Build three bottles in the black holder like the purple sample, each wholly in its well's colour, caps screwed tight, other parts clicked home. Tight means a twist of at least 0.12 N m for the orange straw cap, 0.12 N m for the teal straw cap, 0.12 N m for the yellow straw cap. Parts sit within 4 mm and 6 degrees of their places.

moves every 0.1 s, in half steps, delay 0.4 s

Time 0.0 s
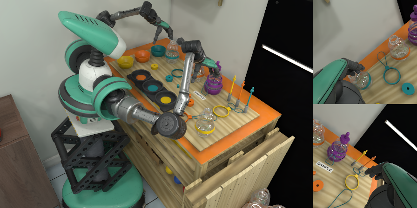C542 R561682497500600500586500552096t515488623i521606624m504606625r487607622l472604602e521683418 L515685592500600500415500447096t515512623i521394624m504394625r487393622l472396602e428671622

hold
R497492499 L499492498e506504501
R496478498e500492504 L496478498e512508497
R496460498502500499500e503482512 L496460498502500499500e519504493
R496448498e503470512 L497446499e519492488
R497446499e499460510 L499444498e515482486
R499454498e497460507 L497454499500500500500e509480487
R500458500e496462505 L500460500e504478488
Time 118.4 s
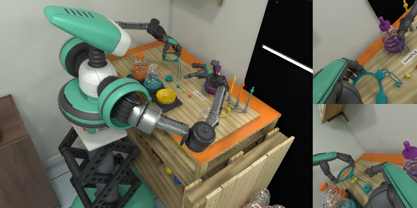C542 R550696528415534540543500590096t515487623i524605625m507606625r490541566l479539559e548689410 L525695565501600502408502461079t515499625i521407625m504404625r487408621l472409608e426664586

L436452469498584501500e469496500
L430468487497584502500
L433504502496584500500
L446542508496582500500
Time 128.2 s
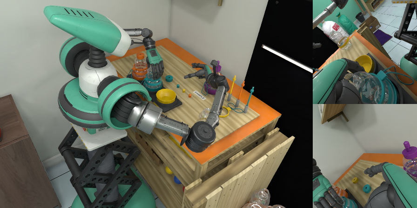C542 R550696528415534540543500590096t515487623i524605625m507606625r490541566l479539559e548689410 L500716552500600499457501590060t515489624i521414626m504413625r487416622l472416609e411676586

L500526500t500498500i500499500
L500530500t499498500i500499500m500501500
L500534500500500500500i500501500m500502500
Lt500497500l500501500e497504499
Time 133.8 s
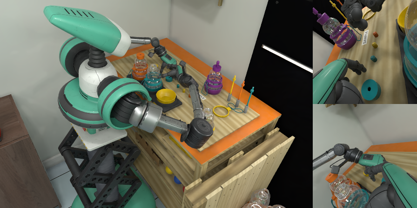C542 R517708544415535539542500591096t515487623i524605625m507606625r490541566l479539559e548693419 L525739580500600500409500541090t516507624i524403626m506400625r490460567l478461560e422682584

Lt500495500i500504500m500505500
Lt500495500i500505500m501505500
Lt500495500i500504500m501505500
Lt500496500i500505500m500505500
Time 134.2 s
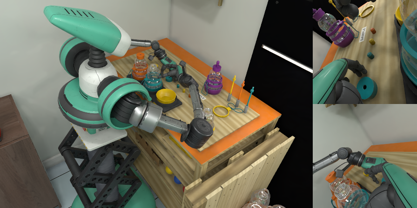C542 R517708544415535539542500591096t515487623i524605625m507606625r490541566l479539559e548693419 L525743580500600500409500541077t515500624i523409625m506407625r490460566l478461560e423684584

Lt500496500i500505500m500505500
Lt500496500i500505500m500505500
Lt500496500i500505500m500505500
Lt500496500i500505500m500505500
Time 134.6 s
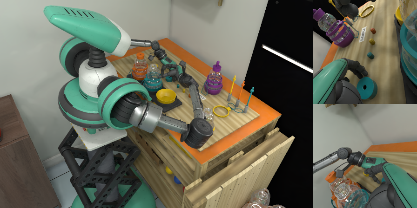C542 R517708544415535539542500591096t515487623i524605625m507606625r490541566l479539559e548693419 L525743580500600500409500541064t515494624i523415625m507413625r490460566l478461560e423684584

Lt500496500i500505500m500505500
Lt500496500i500505500m500505500
Lt500496500i500505500m500505500
Lt500496500i500505500m500505500
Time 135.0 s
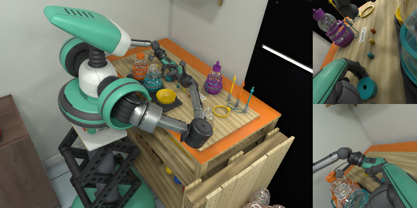C542 R517708544415535539542500591096t515487623i524605625m507606625r490541566l479539559e548693419 L525743580500600500409500541053t515489624i523421626m506420625r490460566l478461560e423684584

Lt500495500i500505500m500505500
Lt500494499i500503499m500503499
Lt501480496i499508498m500508497r500500497l501500498
Lt503468491i498514496m499514495
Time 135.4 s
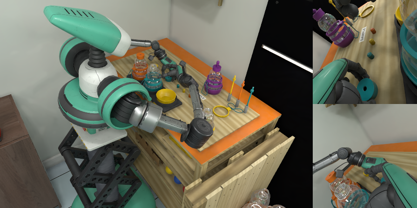C542 R517708544415535539542500591096t515487623i524605625m507606625r490541566l479539559e548693419 L525743580500600500409500541042t515484624i523427626m506426625r490460566l478461560e423684584

Lt504465489i498517495m499516494r500500497l501500497
Lt504464489i498519495m499518494r500500497
Li498520494m500518493r500500497l501500498
Lr500500497l500500498
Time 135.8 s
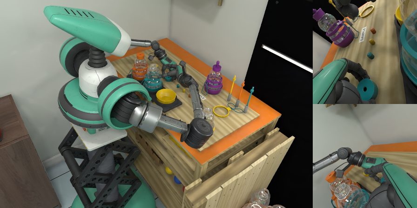C542 R517708544415535539542500591096t515487623i524605625m507606625r490541566l479539559e548693419 L525743580500600500409500541038t515482624i524430625m506428625r490460566l479461559e423684584

Lr500500497l500500498
hold
Li497518495m499517494r500499497l500499498
R494502502t500507502i500495501m500495500 L499488498
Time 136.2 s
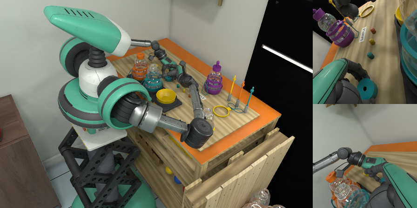C542 R517708544415535539542500591096t515487623i524605625m507606625r490541566l479539559e548693419 L525743580500600500409500541036t515481624i524430625m506429625r490460562l479460556e423684584

R483506506i500495501 L499470498
R471510511t500507501m500495500 L500444500500490500500r500499499l500499498
R464512513m500495500 L498422501500468500500
R462516515m500495500 L496402498500448500500e471452511
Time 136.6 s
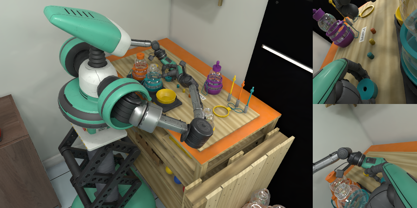C542 R517708544415535539542500591096t515488623i523604625m507606625r490541566l479539559e548693419 L525743579500600500409500541036t515481624i524430625m506429625r490460558l478460553e423684584

R460516516i501504498m500495500 L493386493500436500500t503464488r500499499
R464514513m500495500 L489380486500430500500
R473510510t500501499i500506498m500495500 L484380479500428500500
R485504507t500504500i500508498m500495500 L475386468500428500500
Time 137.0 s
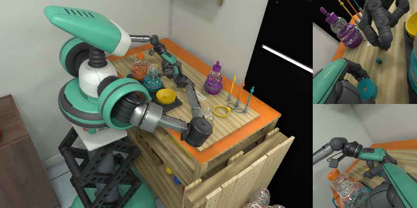C542 R511711547415535539542500591086t515495625i523596627m507598625r490541566l479539559e547694421 L525731580500600500404500528036t515481624i523430625m505429625r490459557l478459551e421680585

Rt500505500i500508498m500495500 L461396453498428501500
Rt499504500m500495500 L446422437498428501500
Rt500504500m500495500 L431454420499430503500e519470500
Rt500504500m500495500 L428482415499434503500e528476499
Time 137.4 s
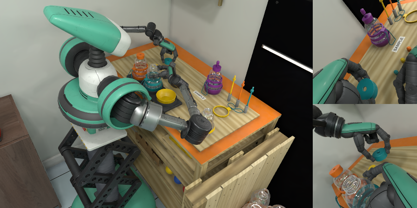C542 R505713549415534539542501591082t515498624i523597627m506592625r490541566l479539559e547694424 L523707576500600501402501480036t515481624i523430626m505429625r490458556l478459551e416671586

R500500500t500504500m500495500 L432496422499440503500
Rt500505500i500498501m500497500 L447506439499454503500
Rt501519500i500490503m500491499r500500498l500500498 L463514460499474503500
Rt502533497i499484504m499484497r500500497 L479516478498490504500
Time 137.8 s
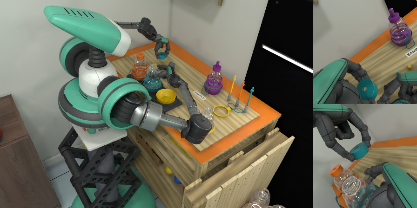C542 R505713549415535539542500591077t515503625i524604625m506587625r490541566l479539559e547694425 L511693563501600500423501436036t515481624i523430626m505429625r490458556l478459551e418664587

Rt502535495i499484503m499481496l500500497 L491510489
Rt501532494i499488501m500477495r500500497
Ri500491500m500474494r500500497l501501498
Rt500531493i500490499m500473493l501501498
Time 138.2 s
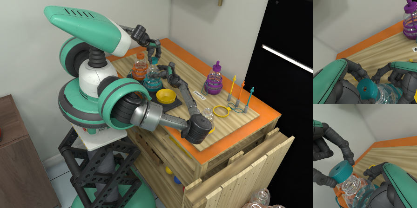C542 R505713549415535539542500591069t516507625i523597627m506587626r490540564l479539558e548694425 L502695552501600501443501418036t515481624i523430626m505429625r490458556l478459551e423662586

Rr500500497l500501498
L500500500
Rt500532493i500494500m500476495r499501497l500500498
L503506501
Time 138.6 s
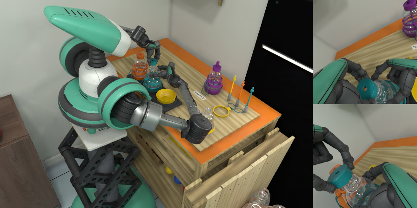C542 R505713550415535539542500591060t516512625i523588628m506587625r491540561l479540555e547694425 L501695552500600500443500418036t515481624i523430626m505429625r490458556l478459551e424663586

Rl500501498 L508514502
L509520504
Ri499493500r500501499 L504522502
L500522500
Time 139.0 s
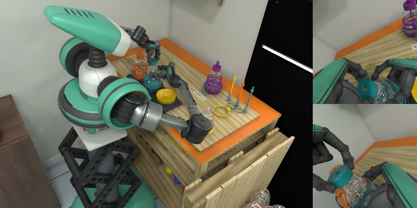C542 R505713550415535539542500591059t516512625i523587627m506586625r490541558l479541553e548694425 L501696552500600500443500418036t515481624i523430626m505429625r490458556l478459551e424663586

L497522499
L500516500
hold
hold
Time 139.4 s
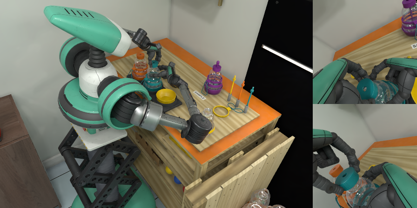C542 R505713550415535539542500591059t516512625i523587627m506586625r490542556l478542552e548694425 L502700552500600500443500418036t515481624i523430626m505429625r490458556l478459551e424664586

L500504500500516500500
L500502500500536500500
L499502498500566500500e430500501
L501504497500590500500
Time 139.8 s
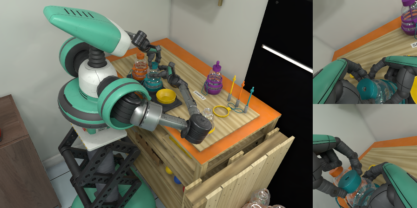C542 R505713549415535539542500591059t515512625i523587627m506586625r490542556l478542551e548694425 L502702552500600500443500418036t515481624i523430626m505429625r490458556l478459551e424666586

L501504497500606500500
L499504498500610500500
L499502498499610498500
L501502497499610498500e478502495
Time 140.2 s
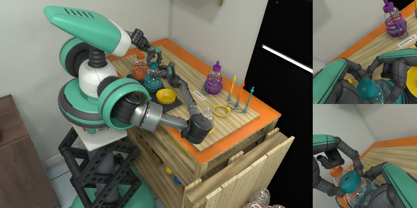C542 R505713549415535539542500591059t515512625i523587627m506586625r490542556l478542551e548694425 L502702552500600500426500433036t515481624i523430626m505429625r490458556l478459551e417666587

L501502497497610499500
L499502498499610498500
L499502498499610498500
L499502498500610500500e573512506
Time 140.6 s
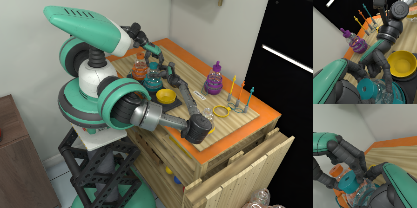C542 R505713549415535539542500591059t515512625i523587627m506586625r490542556l478542551e548694425 L502702551500600501400499510036t515481624i523430626m505429625r490458556l478459551e402667585

L499502498498610501500t502464489i498519494m501517494r499499499
L499502498498612501500
L499502498498612501500
L499502498500604500500e594500488
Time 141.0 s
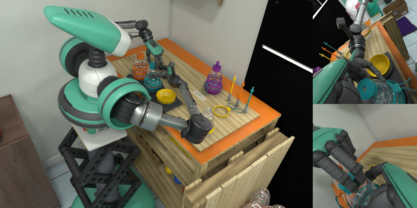C542 R505713549415535539542500591059t515512625i523587627m506586625r490542556l478542551e548694425 L502702551500600501434500575036t515481624i523430626m505429625r490458556l478459551e406669586

L499502498500568500500
L499502498500530500500
hold
hold
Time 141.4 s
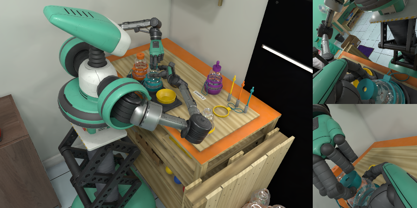C542 R505713549415535539542500591059t515512625i523587627m506586625r490542556l478542551e547694425 L501702551500600500504500600036t514482624i524431625m507429625r490457556l478458551e424671586

hold
L501500497t502481496i499509498m500509497
Lt501500500i500501500m500501500
Lt500501500i500499500m500499500
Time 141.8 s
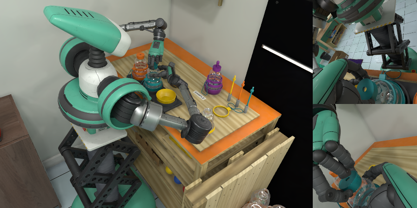C542 R504713549415535539542500591059t515512625i523587627m506586625r490542556l478542551e548694425 L501702551501600500525500597036t514482624i524431625m507429625r490457556l478458551e432671585

Lt500501500i500498500m500498500
Li500497500m500498500
L502498499500498500500t500501500i500497500m500497500
L502498499500484500500t500504500i500492500m500493500r500501504l500501503
L500498500500466500500
L500498500500434500500t501501500r500502507l501502506
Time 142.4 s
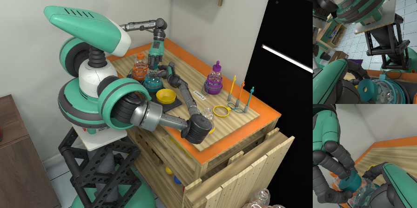C542 R505713549415535539542500591059t515512625i523587627m506586625r490542556l478542551e548694425 L501702551500600500525500597041t514485625i524429625m507428625r490457556l478458551e432671585

L500498500500410500500t501498500m499499500
L500498500500394500500r500499503l500500503
L502500499499392498500r500500502l500500502e408484501
L503498501499390498500r500500502
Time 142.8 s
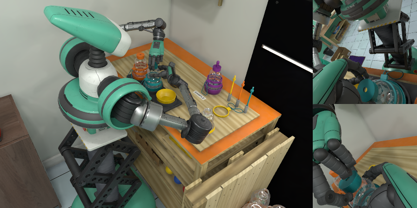C542 R505713549415535539542500591059t515512625i523587627m506586625r490542556l478542551e548694425 L502702551500600500518500598049t514487625i524423625m507423625r490458558l478459553e429671585

Rt500531493r500501499 L503498501499392498500
L503498501499392498500r500501501l501500501
L502500499499392498500r500501501
L500500500500390500500
